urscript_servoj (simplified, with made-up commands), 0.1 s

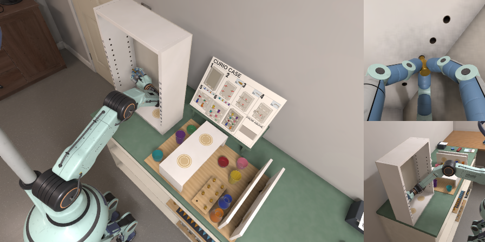R joints -12 60 67 107 72 -49, 646 375 163, 22 98 1, 98 -22 0, 7, tips 0 -12 146, 10 6 146, -10 6 146. Torso joints 264. Base. Camera 57 -450 1071, 46 34 -82, 67 -74 7
servoj([-0.2048, 1.0510, 1.1653, 1.8678, 1.2591, -0.8491])
rq_move(242)
set_thumb([0.000, -0.012, 0.146])
set_index([0.010, 0.006, 0.146])
set_middle([-0.010, 0.006, 0.146])
set_torso([0.264])
set_base([0.000, 0.000, 0.0000])

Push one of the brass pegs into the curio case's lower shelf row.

servoj([-0.2139, 1.0559, 1.1538, 1.8707, 1.2501, -0.8441])
rq_move(215)
set_thumb([0.000, 0.011, 0.132])
set_index([-0.021, -0.011, 0.120])
set_middle([0.020, -0.011, 0.120])
set_base([0.000, 0.000, 0.0001])
